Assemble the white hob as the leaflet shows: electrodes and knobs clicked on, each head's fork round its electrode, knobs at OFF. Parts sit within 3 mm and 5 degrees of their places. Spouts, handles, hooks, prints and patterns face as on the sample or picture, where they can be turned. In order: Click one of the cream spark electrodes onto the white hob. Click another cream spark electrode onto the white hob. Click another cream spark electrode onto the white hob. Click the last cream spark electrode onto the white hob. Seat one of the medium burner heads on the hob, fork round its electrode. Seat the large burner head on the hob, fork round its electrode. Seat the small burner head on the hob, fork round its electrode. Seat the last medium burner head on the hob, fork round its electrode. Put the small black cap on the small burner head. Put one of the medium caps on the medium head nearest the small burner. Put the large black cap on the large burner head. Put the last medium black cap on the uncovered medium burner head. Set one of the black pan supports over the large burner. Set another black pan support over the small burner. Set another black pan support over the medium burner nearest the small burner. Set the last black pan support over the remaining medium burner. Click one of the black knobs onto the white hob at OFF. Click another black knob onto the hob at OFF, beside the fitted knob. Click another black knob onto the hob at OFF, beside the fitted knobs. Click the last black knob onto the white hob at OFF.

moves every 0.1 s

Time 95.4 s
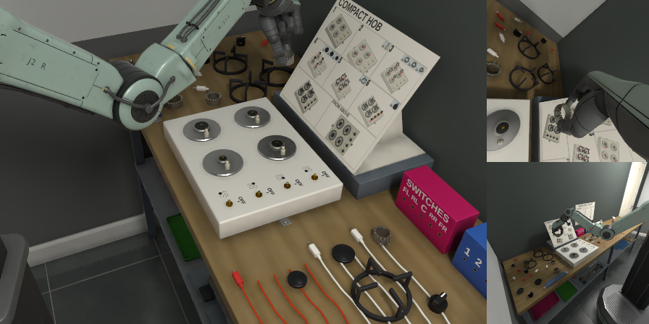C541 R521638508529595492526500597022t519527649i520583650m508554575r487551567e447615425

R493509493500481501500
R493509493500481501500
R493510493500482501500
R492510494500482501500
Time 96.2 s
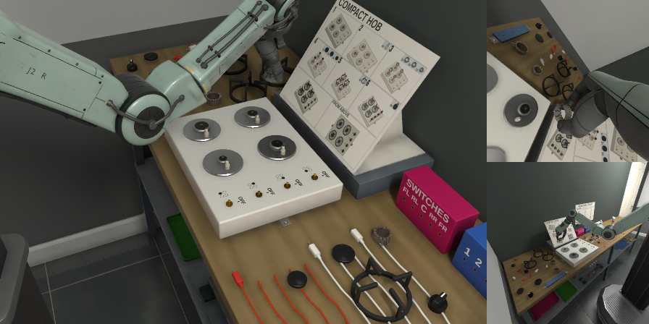C541 R514647503529595510465500594022t519527649i520583650m508554575r487551567e451618417

R493509494500482501500
R493509494500481501500
R493510493500481501500
R493510494500482500500
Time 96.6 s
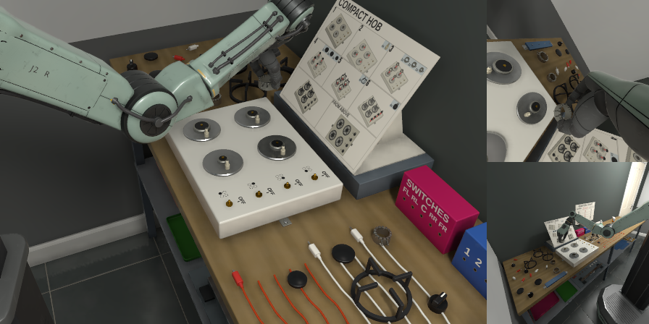C541 R511651501524595518440500580022t519527649i520583650m508554575r487551567e454616417

R493509494500482500500
R493509494500482500500
R494509494499481501500
R494509494499481501500
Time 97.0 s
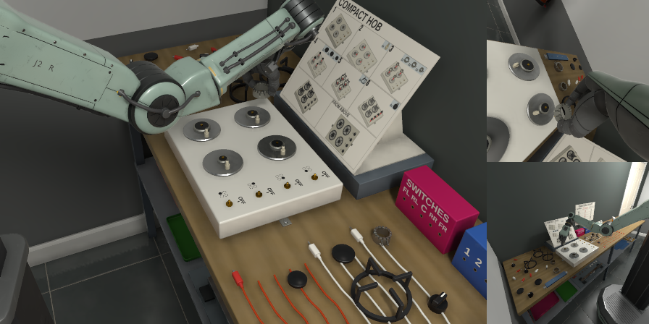C541 R507655498518595524419500559022t519527649i520583650m508554575r487551567e457612418

R494509495500482500500
R493510494500482500500
R493508495500482500500
R494507495499484500500
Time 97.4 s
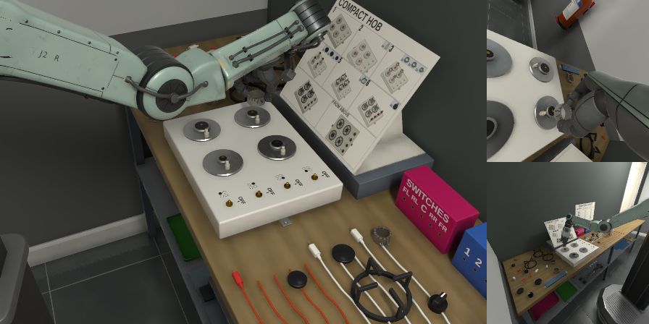C541 R504659496510595529406500534022t519527649i520583650m508554575r487551567e461607421

R495506496499488500500
R497503498500493500500
R499501499500496500500
hold
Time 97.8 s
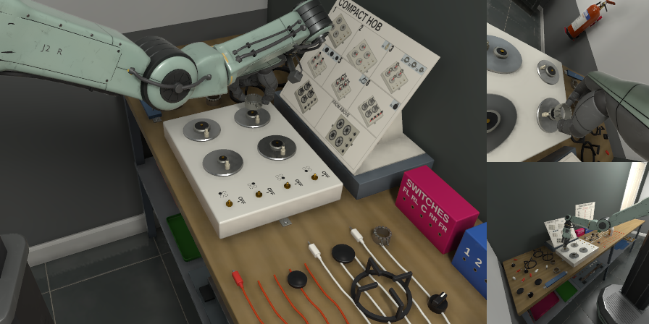C541 R503661495507595529403500524022t519527649i520583650m508554575r487551567e462603422

R500500500
hold
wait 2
R499503500499501500500
R498507500
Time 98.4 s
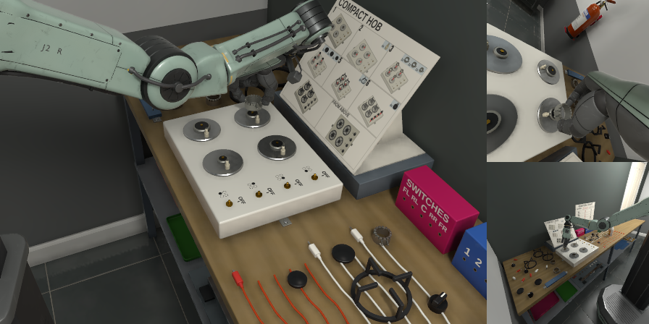C541 R503662495508596528403500525022t519527649i520583650m508554575r487551567e462603423

R498512500500501500500
R499515500
R499514500
R499510500
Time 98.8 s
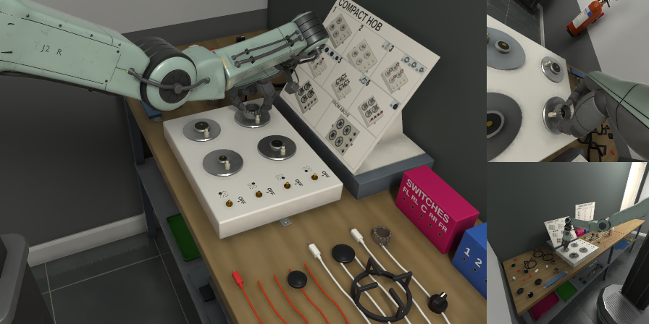C541 R502668495508596528403500526022t519527649i520583650m508554575r487551567e462604423

R500506500
R500503500t502514498i502486497
hold
hold
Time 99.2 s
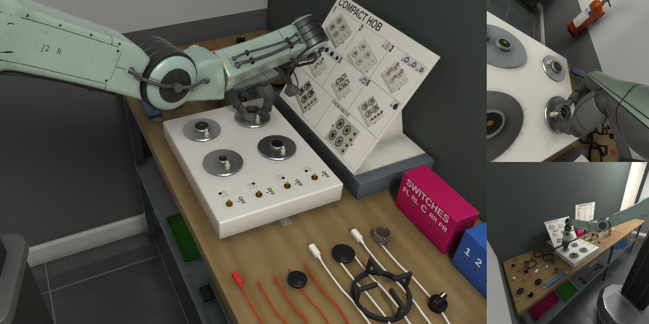C541 R502669495508596529403500526023t519527649i520583650m508554575r487551567e462603423

Rt501507499i501493499
Rt499500500i500499500
Rt500499500i500501500
hold
Rt500499500i500501500
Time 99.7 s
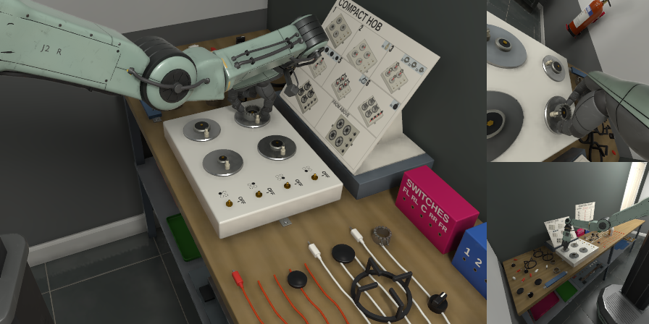C541 R502669495508596529403500526025t519525649i520585650m508554575r487551567e462604423

hold
Rt500495500i500505500m500500501r500500501
Rt501493500i500508500m500499506r500498506
Rt501495500m500498509r500497508
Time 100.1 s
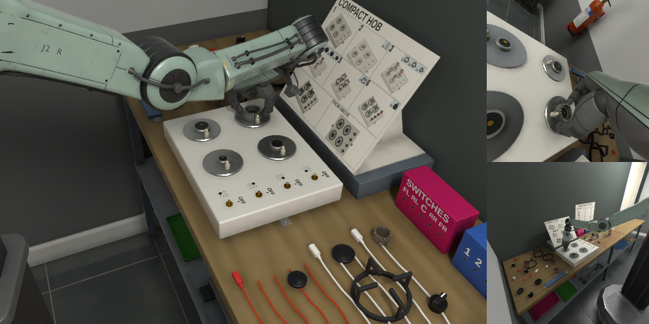C541 R502669495508596528403500526032t519521649i520589650m508553577r487551569e462604423

Rm500498509r500497508
Rm499500507r500499506
Rm499501505r500500504
Rr500501503
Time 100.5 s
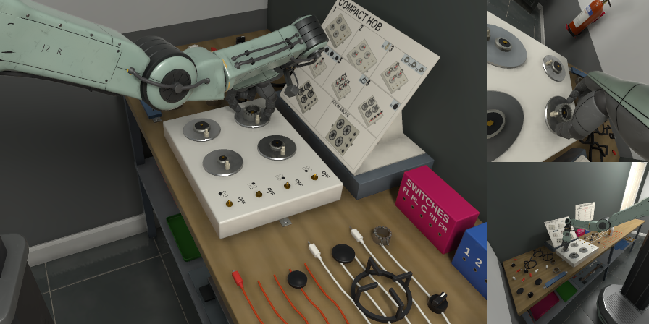C541 R502669495508596528403500526035t520518649i520593650m508552588r487548578e462603423

hold
Rm500500501r500500501
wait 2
R500499500t500497500i500503500
R499497500500501500500t500494500i500507500
R497492502500505501500t500492500i500509500
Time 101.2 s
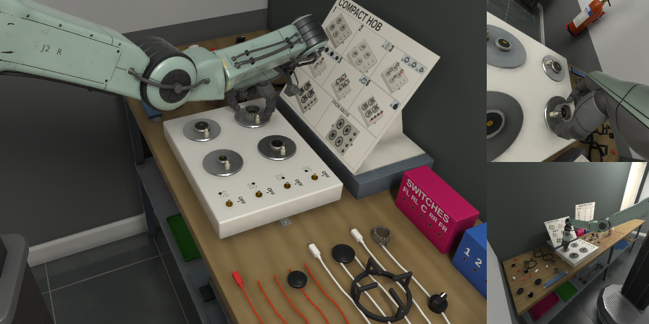C541 R502669496508596528403500526037t520517649i520595650m508552589r487548580e462604423

R494488503499509501500
R492486505499512500500
R490486506499515500500
R488489507498518501500
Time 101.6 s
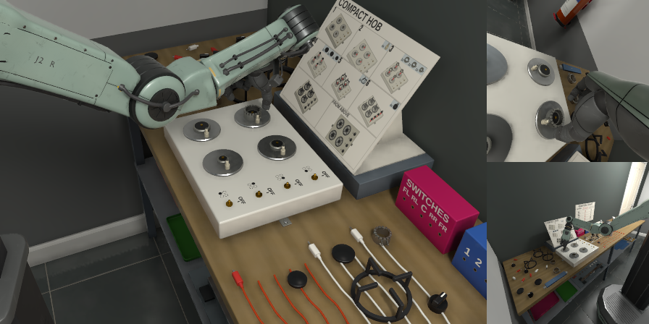C541 R500663497512596526409500541048t520510649i520603650m508552589r487548580e456612420

R488492507498518501500
R489494507499518501500
R489496507499518501500
R489498507499518501500
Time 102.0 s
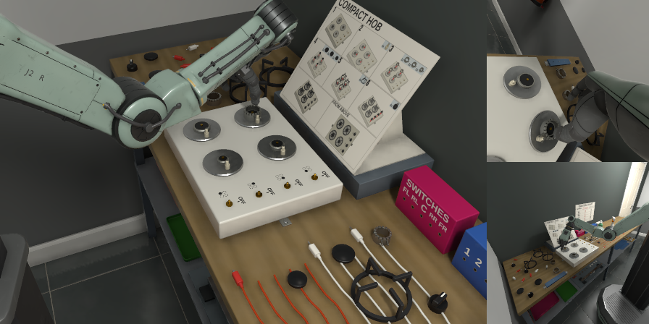C541 R494660500517597518426500567048t520510649i520603650m508552589r487548580e448620417

R489498507499518501500
R488499507499518502500
R489499508500518502500
R489500508500518501500
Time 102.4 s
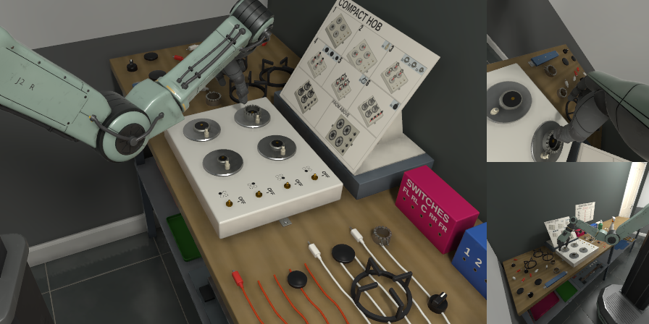C541 R490659503518598512445500583048t520510649i520603650m508552589r487548580e441625415

R489502507499518501500
R489503507499518501500
R489503507500518501500
R489503507500518501500
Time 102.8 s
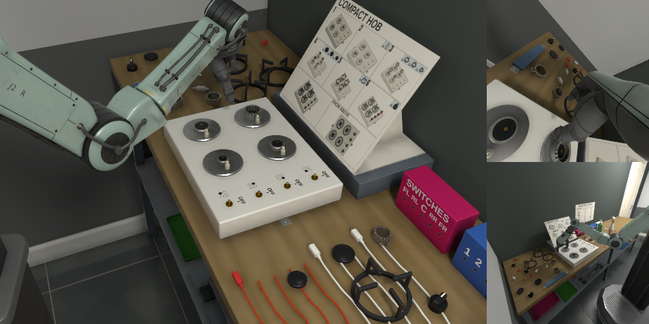C541 R485660507519598505474500597048t520510649i520603650m508552589r487548580e434629414

R490504506500518502500
R490504507500518502500
R489504507500518501500
R489504507500518501500
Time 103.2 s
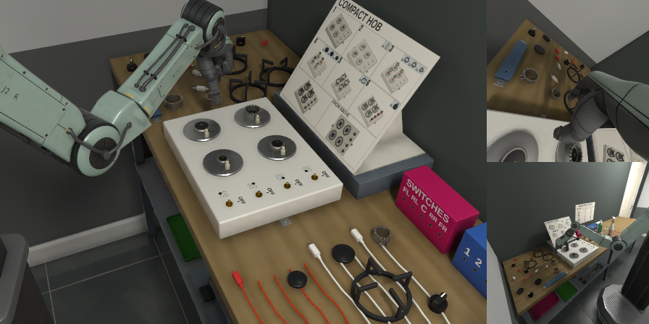C541 R481662509517599500499500600048t520510649i520603650m508552589r487548580e427632413

R489504507500518501500
R490504507500518501500
R490504507500518502500
R490504507501518502500
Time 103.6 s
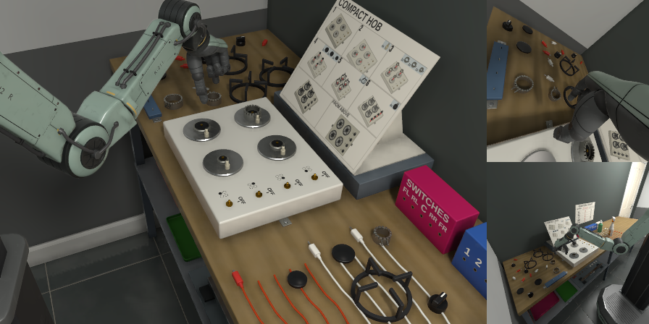C541 R475664512513599495530501595048t520510649i520603650m508552589r487548580e422633414

R489504507501518501500
R489505506500518501500
R489505506501518501500
R490504507501518501500
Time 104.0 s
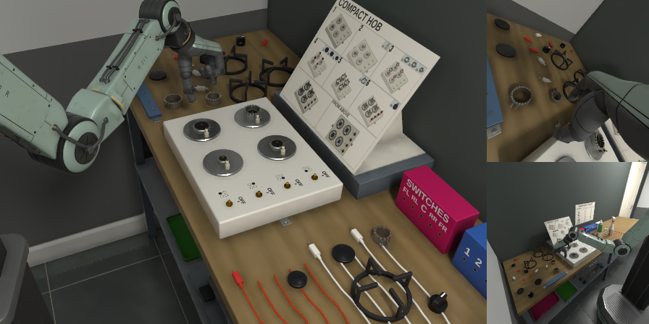C541 R471666515510599493553501585048t520510649i520603650m508552589r487548580e418633416

R490505507501518501500
R490504507501518501500
R489505506501518501500
R489505506501518501500
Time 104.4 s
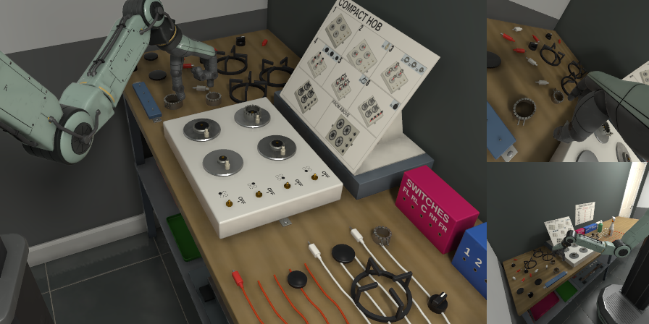C541 R466668518506600493577500564048t520510649i520603650m508552589r487548580e415632421

R489505506501518501500
R490504507501518501500
R490505506501518501500
R490505507502518500500
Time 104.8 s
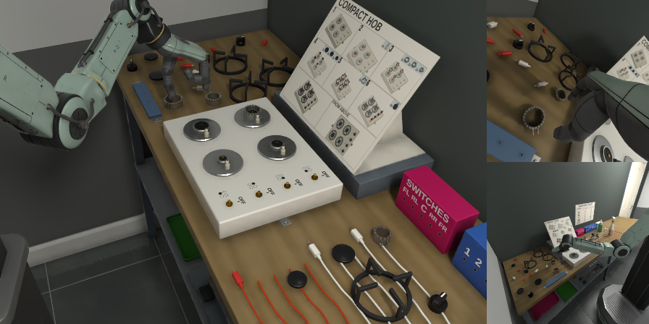C541 R462670521502600494590501543048t520510649i520603650m508552589r487548580e412628427

R489505506502518500500
R489504506501518501500
R489505506501518501500
R490505507502518500500
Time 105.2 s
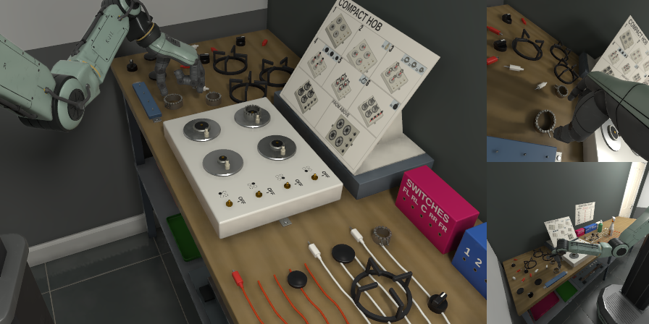C541 R456673524500600496599501513048t520510649i520603650m508552589r487548580e410623434

R490505506502518500500
R489504506501518500500
R490504506501518500500
R491504505501515500500
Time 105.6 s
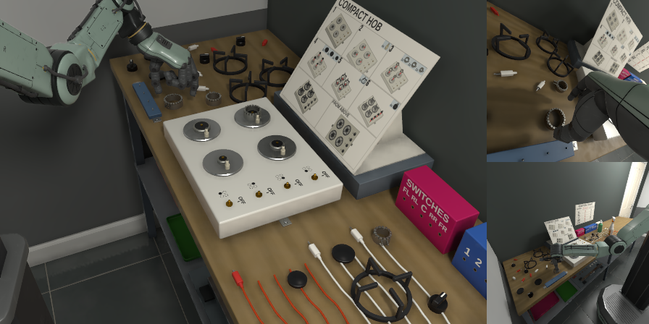C541 R452675527499600499599500485048t520510649i520603650m508552589r487548580e408615443

R493503504501512500500
R496501502501507500500
R498500501500503500500
hold
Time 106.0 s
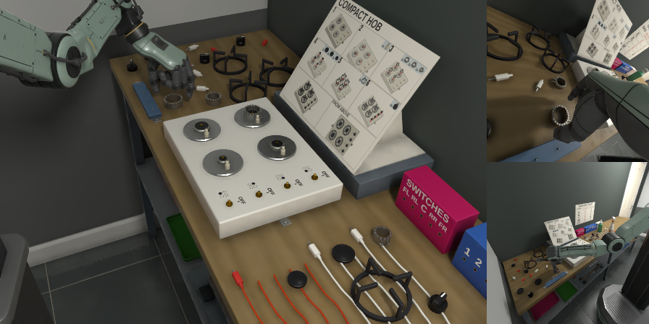C541 R450676528500600500596500472048t520510649i520603650m508552589r487548580e407611448

hold
hold
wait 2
R500503500t500503500i500497500
R501507500t500506500i500494500
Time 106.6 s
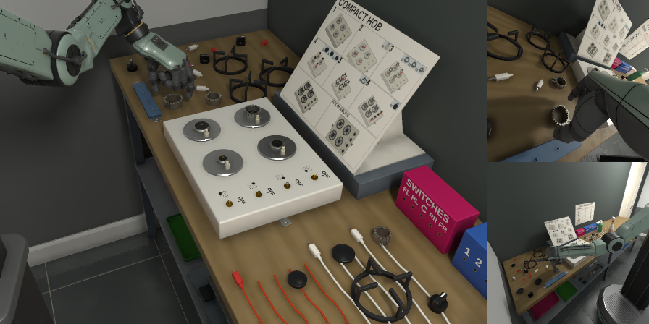C541 R450676528500600500596500473048t520510649i520602650m508552589r487548580e407610448

R501511501t500510500i500491500
R501514500501500500500t500511500i500490500
R501512500t500510500i500489500
R500508499t500510500i500489500
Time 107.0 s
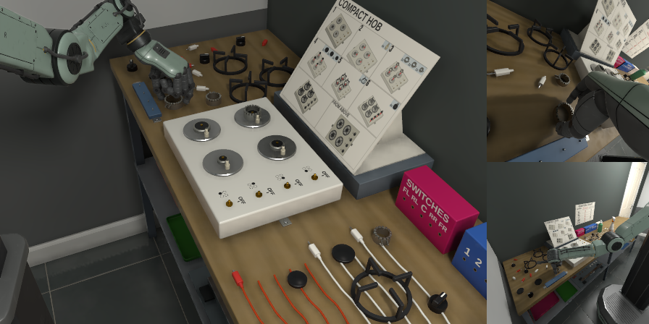C541 R450682528500600500596500473030t520522649i520591650m508552589r487548580e408610449

Rt500504500i500498500
Rt500502499i500496499m500500499r500500499
Rt501507498i501491498m500500497r500500497
Rt501511497i502486497m500500496r500500496
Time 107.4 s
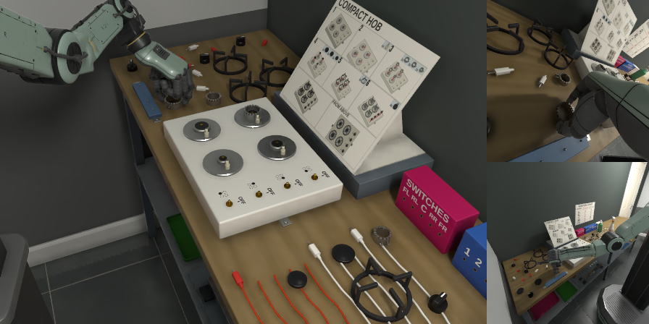C541 R450682528500600501596500473028t519523649i520588650m508552588r487548579e408610449

R500501500i501488498m500500496
Rt501513498i501487498m500500496r500500497
Rm500500496r500500497
Rm500500496r500500497
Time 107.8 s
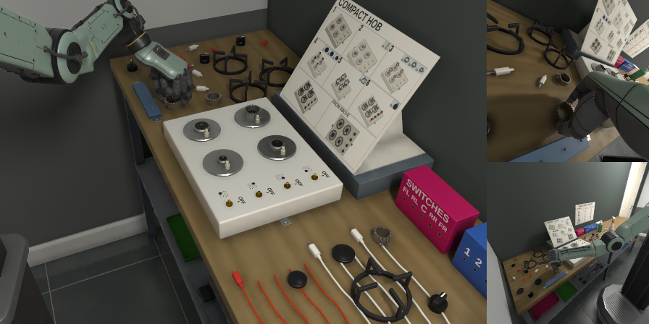C541 R450682528500600501596500473027t519523648i519588650m508552582r487548574e408610449

Rm500500496r500501497
Rm500500496r500501497
hold
R500500500m500501497r500501497
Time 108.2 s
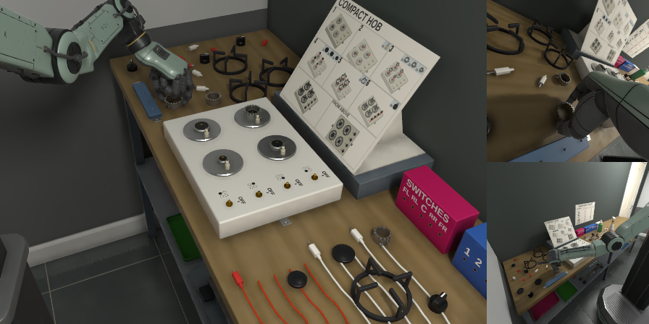C541 R450682528500600501596500473027t520523648i519588650m508553578r487550570e408610449

R500498500
R501494499
R502488497500499500500i502487498r500502499
R504484493500496500500
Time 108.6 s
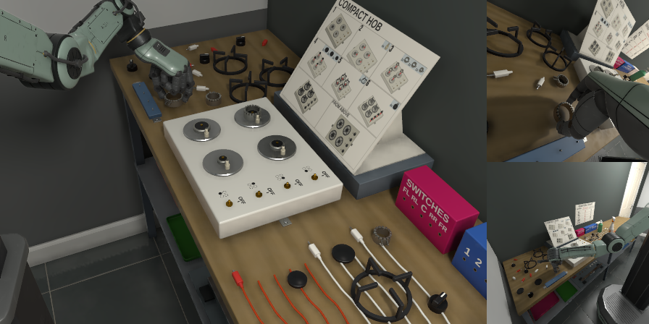C541 R451679528500600501597501474028t520524648i519588650m508553576r487551568e408611447

R506483488500493500500
R508483484500492500500
R510483481500490500500
R511483478499489499500
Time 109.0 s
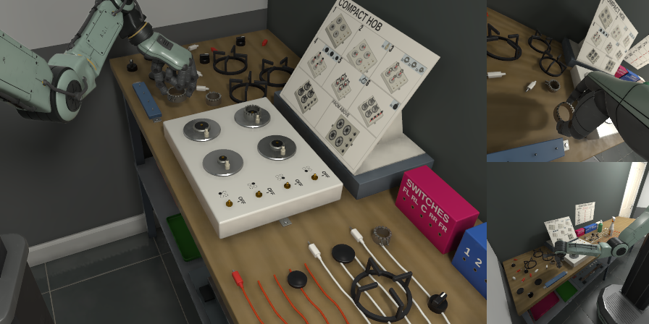C541 R454672521499600501599501486028t520523648i520588650m508553576r487552568e408622436

R511483476499487499500
R513482473500485500500
R515483470500484500500
R516487468499484500500
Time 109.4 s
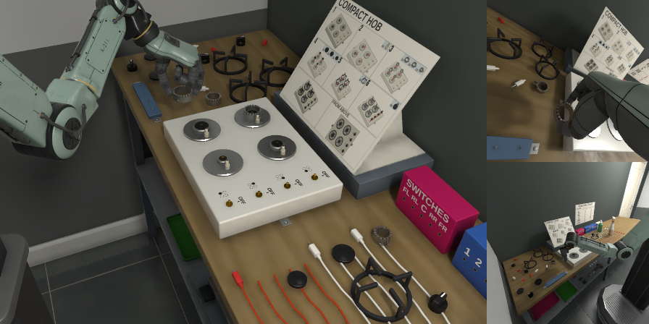C541 R460663507500600500599500511028t520523648i520588650m508553576r487552568e410632422

R517491468499483500500
R517494468500483500500
R516497468500483500500
R516499468500483500500
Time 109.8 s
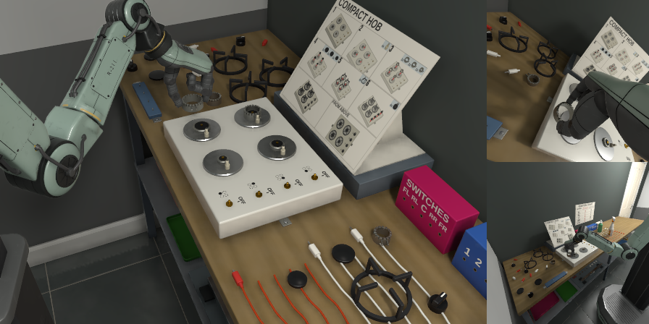C541 R467661495500600500594500534028t520523648i520588650m508553576r487552568e411639407

R515500470500484500500
R512500475500487500500
R509500482499490500500
R505501491499495500500
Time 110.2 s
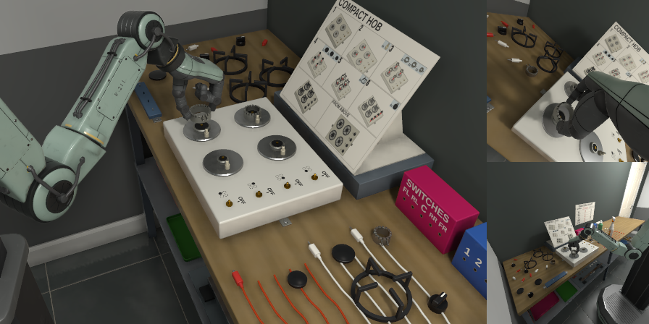C541 R472661483500600500585500553028t520523648i520588650m508553576r487552568e411642396

R502500497500498500500
R500500499
hold
hold
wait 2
